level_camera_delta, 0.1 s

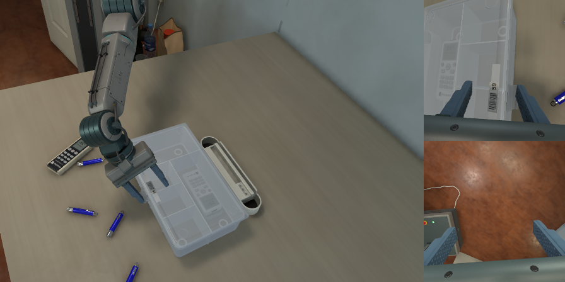R -1255 393 915, 0 100 0, -97 0 25, 110. L -49 731 468, 55 82 -16, -78 44 -45, 63. Camera 1566, 10 74 66, 99 -14 0

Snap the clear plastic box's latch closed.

R501500498500500500500 L507512502502499499501
